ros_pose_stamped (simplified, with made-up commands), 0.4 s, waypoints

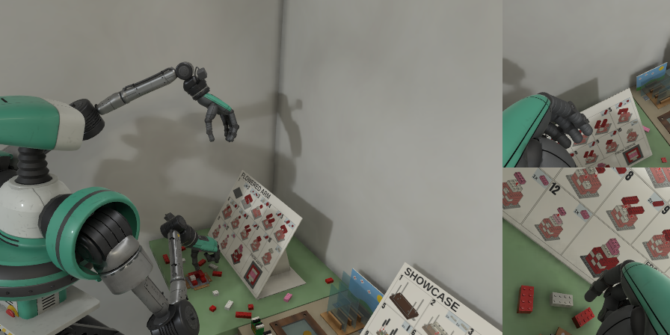R 480 -162 47, 8 -2 -100, 87 -48 8, 37, tips 15 11 124, 15 83 125, 6 44 74, -10 40 66, -22 39 60. L 511 -198 499, -28 -22 -94, -82 57 11, 45, tips 15 -17 124, 21 -77 125, 4 -77 125, -13 -77 122, -28 -80 109. Base. Camera -428 -862 878, 79 47 -38, 52 -85 3
right_pose: {position: {x: 0.4802, y: -0.1620, z: 0.0467}, orientation: {x: 0.859, y: 0.510, z: 0.028, w: 0.028}}
right_gripper: {position: 0.0368}
right_thumb: {thumb_x: 0.0152, thumb_y: 0.0114, thumb_z: 0.1245}
right_index: {index_x: 0.0150, index_y: 0.0829, index_z: 0.1252}
right_middle: {middle_x: 0.0065, middle_y: 0.0435, middle_z: 0.0740}
right_ring: {ring_x: -0.0102, ring_y: 0.0405, ring_z: 0.0661}
right_little: {little_x: -0.0216, little_y: 0.0389, little_z: 0.0597}
left_pose: {position: {x: 0.5112, y: -0.1978, z: 0.4988}, orientation: {x: 0.464, y: -0.867, z: 0.033, w: 0.176}}
left_gripper: {position: 0.0449}
left_thumb: {thumb_x: 0.0152, thumb_y: -0.0171, thumb_z: 0.1243}
left_index: {index_x: 0.0208, index_y: -0.0771, index_z: 0.1249}
left_middle: {middle_x: 0.0037, middle_y: -0.0768, middle_z: 0.1250}
left_ring: {ring_x: -0.0129, ring_y: -0.0774, ring_z: 0.1217}
left_little: {little_x: -0.0279, little_y: -0.0796, little_z: 0.1094}
base: {forward: 0.0000, left: 0.0000, turn_left: 0.000}

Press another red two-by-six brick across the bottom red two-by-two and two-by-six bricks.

right_pose: {position: {x: 0.4727, y: -0.1560, z: 0.0308}, orientation: {x: 0.859, y: 0.510, z: 0.029, w: 0.031}}
right_gripper: {position: 0.0377}
right_thumb: {thumb_x: 0.0152, thumb_y: 0.0104, thumb_z: 0.1244}
right_index: {index_x: 0.0151, index_y: 0.0830, index_z: 0.1251}
right_middle: {middle_x: 0.0065, middle_y: 0.0435, middle_z: 0.0741}
right_ring: {ring_x: -0.0103, ring_y: 0.0403, ring_z: 0.0653}
right_little: {little_x: -0.0214, little_y: 0.0388, little_z: 0.0597}
left_pose: {position: {x: 0.5095, y: -0.1972, z: 0.4995}, orientation: {x: 0.464, y: -0.868, z: 0.034, w: 0.176}}
left_gripper: {position: 0.0451}
left_thumb: {thumb_x: 0.0151, thumb_y: -0.0172, thumb_z: 0.1243}
left_index: {index_x: 0.0208, index_y: -0.0776, index_z: 0.1248}
left_middle: {middle_x: 0.0037, middle_y: -0.0767, middle_z: 0.1249}
left_little: {little_x: -0.0280, little_y: -0.0793, little_z: 0.1093}
base: {forward: -0.0003, left: 0.0001, turn_left: 0.000}
